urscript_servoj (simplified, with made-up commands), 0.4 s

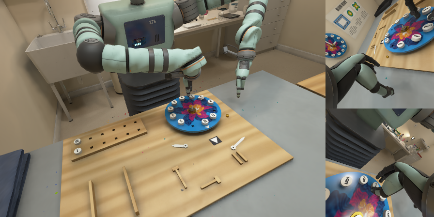R joints 96 27 -83 86 150 -83 -58, 389 62 81, 0 0 -100, -86 51 0, 24, tips 12 21 104, 18 58 105, 3 58 105. L joints 104 85 -113 121 79 -27 36, 480 238 79, 0 0 -100, -77 64 0, 48, tips 13 2 103, 12 -80 105, 5 -37 62. Torso joints 200. Base. Camera 915 -239 480, -74 25 -62, 40 91 -10
right: servoj([1.6738, 0.4779, -1.4543, 1.4969, 2.6224, -1.4459, -1.0103])
right: rq_move(179)
right: set_thumb([0.012, 0.021, 0.104])
right: set_index([0.018, 0.058, 0.105])
right: set_middle([0.003, 0.058, 0.105])
left: servoj([1.8133, 1.4885, -1.9755, 2.1126, 1.3701, -0.4783, 0.6229])
left: rq_move(103)
left: set_thumb([0.013, 0.002, 0.103])
left: set_index([0.012, -0.080, 0.105])
left: set_middle([0.005, -0.037, 0.062])
set_torso([0.200])
set_base([0.000, 0.000, 0.0000])

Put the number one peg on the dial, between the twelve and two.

right: servoj([1.6137, 0.8151, -1.4535, 1.7220, 2.6456, -1.4618, -1.0513])
right: rq_move(155)
right: set_thumb([0.012, 0.018, 0.104])
right: set_index([0.018, 0.061, 0.105])
right: set_middle([0.003, 0.062, 0.105])
left: servoj([1.8095, 1.4867, -1.9765, 2.1101, 1.3668, -0.4745, 0.6223])
left: rq_move(104)
left: set_thumb([0.013, 0.002, 0.104])
left: set_index([0.013, -0.080, 0.105])
left: set_middle([0.005, -0.036, 0.062])
set_torso([0.201])
set_base([0.000, 0.000, 0.0002])
